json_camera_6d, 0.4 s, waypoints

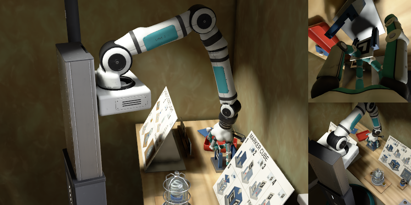R 295 212 1864, -11 75 65, -99 -3 -13, 3, tips 0 -8 132, 89 -29 145, 6 8 133, -6 8 133, -89 -29 145. Base. Camera 994, -2 -93 -38
{"arm": {"position": [0.295, 0.212, 1.864], "rotation": [0.081, 0.660, -0.747, -0.991, -0.029, -0.133], "gripper": 0.003, "thumb": [0.000, -0.008, 0.132], "index": [0.089, -0.029, 0.145], "middle": [0.006, 0.008, 0.133], "ring": [-0.006, 0.008, 0.133], "little": [-0.089, -0.029, 0.145]}, "base": [0.000, 0.000, 0.000]}

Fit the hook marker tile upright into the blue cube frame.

{"arm": {"position": [0.295, 0.221, 1.868], "rotation": [0.080, 0.660, -0.747, -0.991, -0.029, -0.133], "gripper": 0.000, "thumb": [0.000, 0.010, 0.113], "index": [0.089, -0.029, 0.145], "middle": [0.001, -0.006, 0.123], "ring": [0.002, -0.006, 0.120], "little": [-0.090, -0.030, 0.145]}, "base": [0.000, 0.000, 0.000]}
